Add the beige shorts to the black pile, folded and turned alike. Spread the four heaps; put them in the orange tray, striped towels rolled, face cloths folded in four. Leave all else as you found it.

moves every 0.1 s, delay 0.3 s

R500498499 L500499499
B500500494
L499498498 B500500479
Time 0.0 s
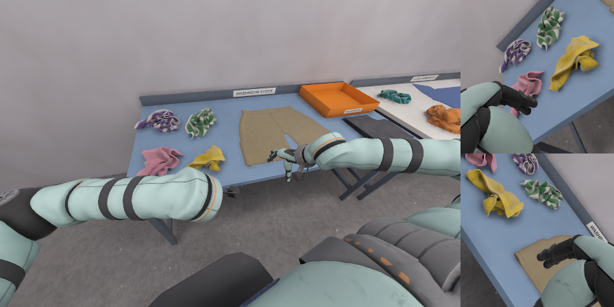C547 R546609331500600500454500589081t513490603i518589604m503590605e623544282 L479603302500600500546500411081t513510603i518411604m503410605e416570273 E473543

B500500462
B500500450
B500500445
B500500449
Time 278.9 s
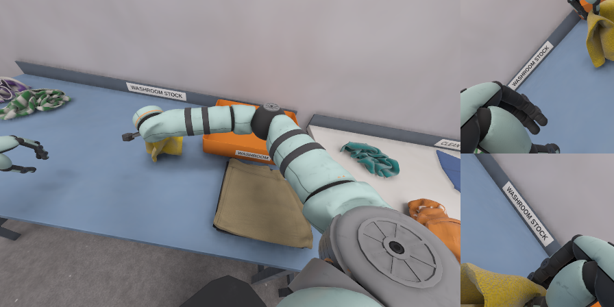C545 R448598364493595531478468592002t504525604i517536603m503543608e531555332 L387590313503597526488526404023t513479604i518443605m503444605e378556206 E466535

R506503495502500501500
R506502496502500501500
R506502496502500500500
R504501497
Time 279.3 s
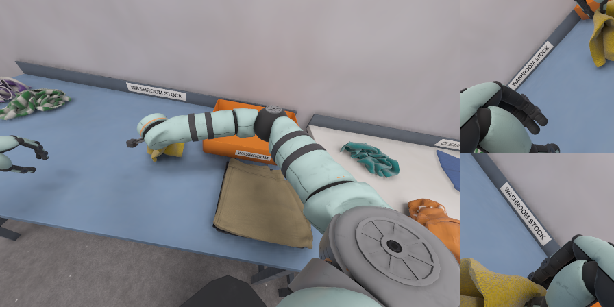C545 R450600362492594534479465591002t504525604i517536603m503543608e533556332 L387590313503597526488526404023t513479604i518443605m503444605e378556206 E466535

hold
hold
hold
hold
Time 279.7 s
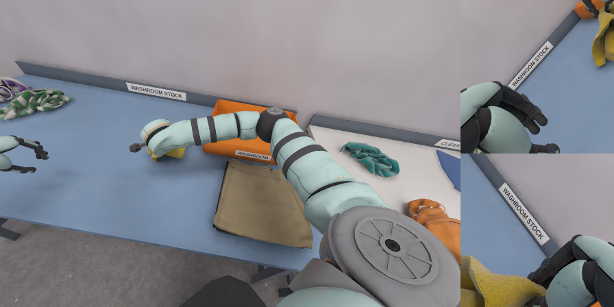C545 R452601361492593536479463590002t504525604i517536603m503544608e535558332 L387590313503597526488526404023t513479604i518443605m503444605e378556206 E466535

R502498500 L502498499
L503498500
R502499500 L503498500
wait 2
R502500495502500501500
R503503492503500501500
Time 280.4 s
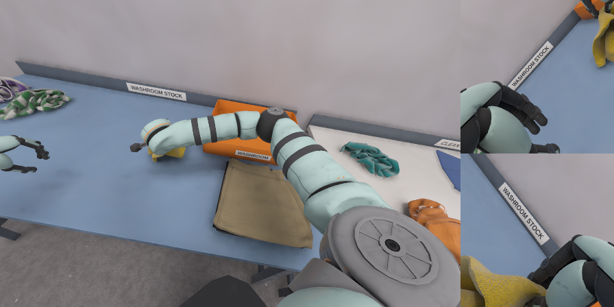C545 R452601362492593536479463590002t504525604i517536603m503544608e535558333 L387590313503597526489526404023t513479604i518443605m503444605e378556206 E466535

R504504491503500500500
R504504491502500501500
R503504491502500501500
R503504492503500500500
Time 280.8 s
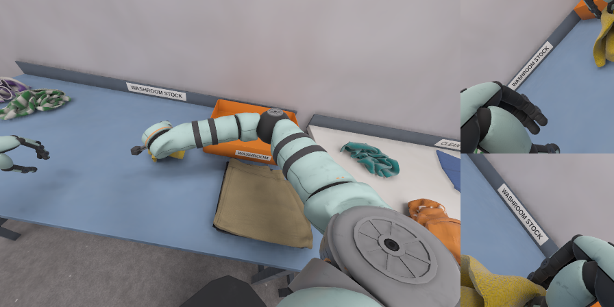C545 R453602360491592538479461590002t504525604i518536603m503544608e536559332 L387590313503597526488526404023t513479604i518443605m503444605e378556206 E466535

R503504492503500500500i496478485
R503504492502500501500
R504505491502500501500
R504504491503500501500e498504499
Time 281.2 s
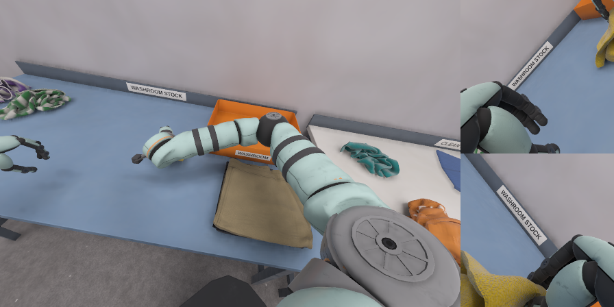C545 R454605357490590542479457588002t504525604i518536603m503544608e536561332 L387590313503597526488526404023t513479604i518443605m503444605e378556206 E466535

R503504492503500501500e497503499
R503504491503500500500
R503504491502500500500
R503504492502500501500
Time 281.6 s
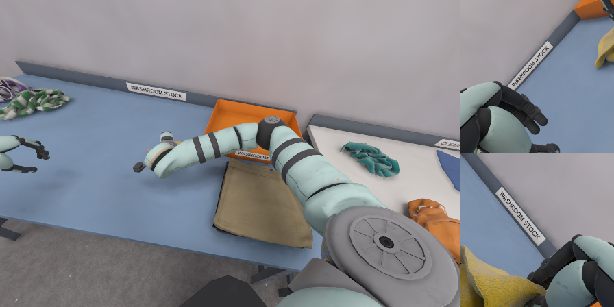C545 R455607353489589545480454586002t503526603i518537603m503544608e536564332 L387590313503597526488526404023t513479604i518443605m503444605e378556206 E466535

R504505491503500501500
R503504490504500501500
R503504490504500501500
R503505489504500501500
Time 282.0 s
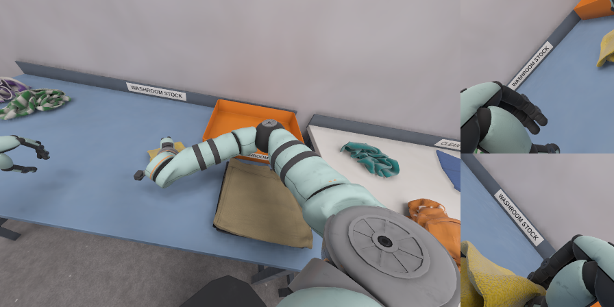C545 R456610350488587548480450585002t503526603i518537604m503544608e535566331 L387590313503597526488526404023t513479604i518443605m503444605e378556206 E466535

R503504489503500501500
R503504490503500501500
R502504490504500501500e499516495
R503505490504500500500e500519494
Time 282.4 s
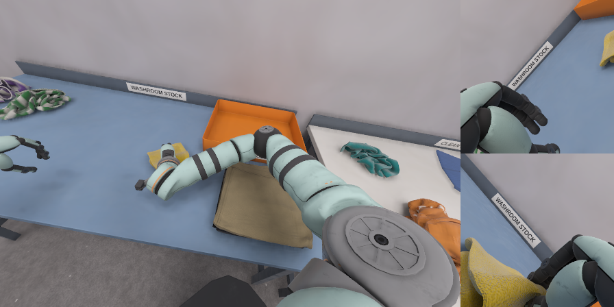C545 R457612346487584553481445581002t503526603i518537604m503544608e535571330 L387590313503597526488526404023t513479604i518443605m503444605e378556206 E466535

R503504490504500501500e500518493 Le500498503
R503504490504500501500e500516493
R503503491e500514494
R502502491502500501500e501513494
